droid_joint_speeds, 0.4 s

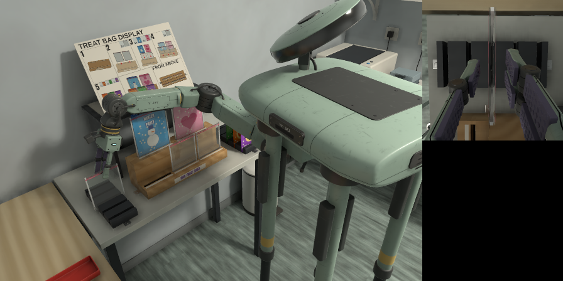R joints -11 103 -81 84 -76 77 -5, 531 553 158, -8 38 -92, 98 21 0, 30. Torso joints 610. Base. Camera -517 619 862, 77 -37 -53, -46 -88 -6

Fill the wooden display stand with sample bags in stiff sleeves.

[0.00, -0.02, -0.02, 0.01, -0.01, -0.02, 0.00, 1.00, 0.000, 0.000, 0.000, 0.000]
